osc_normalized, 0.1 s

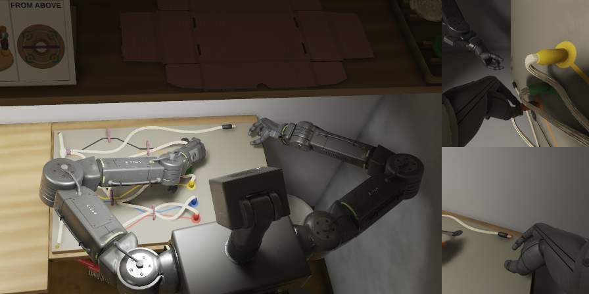R 510 -238 52, 8 57 -82, 99 -14 0, 13, tips 13 21 105, 13 57 106, 5 37 62, -8 34 55, -18 33 50. L 511 -38 45, 77 -2 -64, -1 100 -5, 0, tips 10 -33 105, 13 -48 107, 5 -38 54, -8 -35 49, -18 -35 44. Base. Camera -323 307 1385, 50 -27 -82, -28 -95 14

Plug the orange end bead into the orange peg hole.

[0.000, 0.000, 0.000, 0.000, 0.000, 0.000, 0.67, 0.000, 0.000, 0.000, 0.000, 0.000, 0.000, 0.000, 0.000, 0.000, 0.000, 0.000, 0.000, 0.000, 0.000, 0.000, 0.000, 0.000, 0.000, 0.000, 0.000, 0.000, 1.00, 0.000, 0.000, 0.000, 0.000, 0.000, 0.000, 0.000, 0.000, 0.000, 0.000, 0.000, 0.009, 0.005, 0.008, 0.006, 0.000, 0.000, 0.000]
